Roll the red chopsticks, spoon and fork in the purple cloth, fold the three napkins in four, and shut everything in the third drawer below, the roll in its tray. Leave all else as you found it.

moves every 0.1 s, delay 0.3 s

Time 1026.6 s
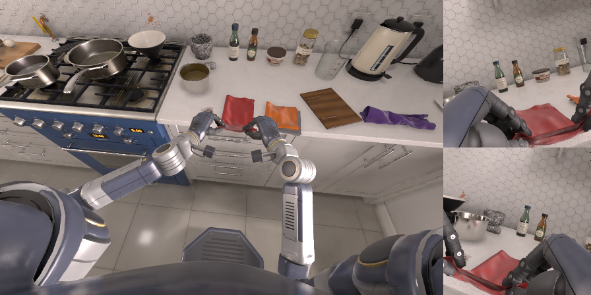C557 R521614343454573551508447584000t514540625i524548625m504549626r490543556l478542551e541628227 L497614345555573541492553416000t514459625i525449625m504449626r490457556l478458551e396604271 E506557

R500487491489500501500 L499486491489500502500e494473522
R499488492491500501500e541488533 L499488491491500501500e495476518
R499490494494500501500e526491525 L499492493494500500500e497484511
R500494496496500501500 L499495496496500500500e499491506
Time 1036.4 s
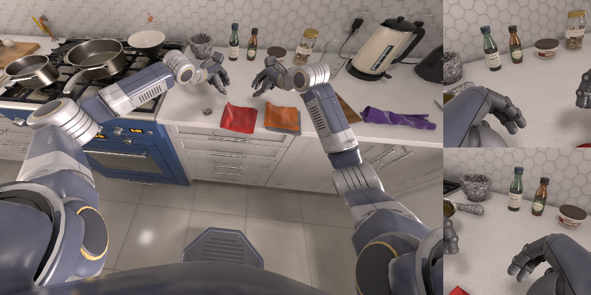C557 R532603381452586518512486598028t515525625i524569626m507568626r490541566l479539560e585601285 L501603385551586506488514402029t515475624i523431625m507431626r490460566l479461560e408571310 E506557

R501496496 L498496496
L500499498
hold
hold
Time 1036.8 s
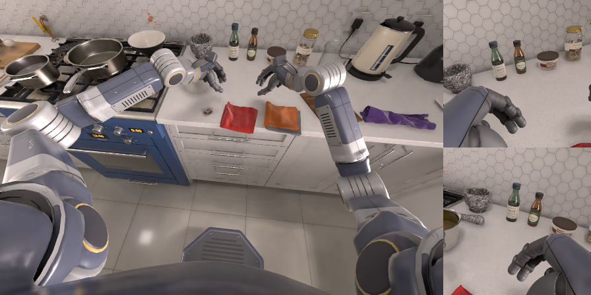C557 R534595375453585523511480597030t515525625i524570626m507569626r490541566l479539560e587603282 L498595379552585512489521403030t515476624i523431625m507430626r490460566l479461560e402569306 E506557

R500499498 B498497500
B491488500
B482476500
L504497496501500500500 B474465500
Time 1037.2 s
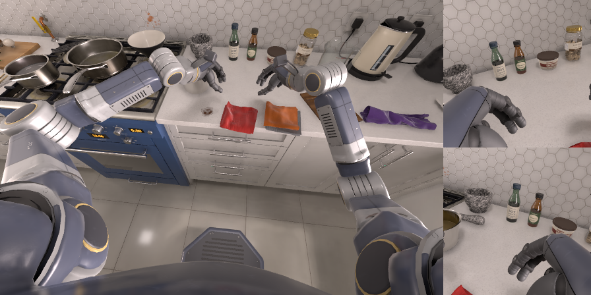C557 R534595375453585523511480597030t515525625i524570626m507569626r490541566l479539560e587603281 L498595379551585512489520403030t515476624i523431625m507430626r490460566l479461560e401568306 E506557

B469457500
B467454500
L501500499 B468456500
B473462500
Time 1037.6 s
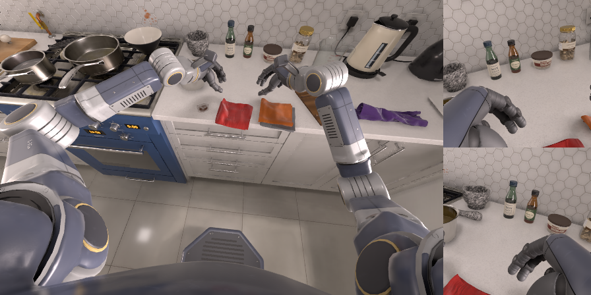C557 R535595374453585523511480597030t515525625i524570626m507570626r490541566l479539560e589603279 L498595378552585512489520403030t515476624i523431625m507430626r490460566l479461560e403568304 E506557

B479472500
B488484500
hold
hold
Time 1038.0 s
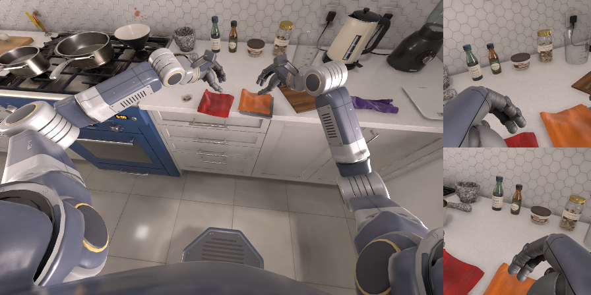C557 R533595375452585523511479597030t515525625i524570626m507569626r490541566l479539560e586603282 L497594379551585512489521403030t515476624i523431625m507430626r490460566l479461560e400569307 E506557

hold
hold
hold
hold
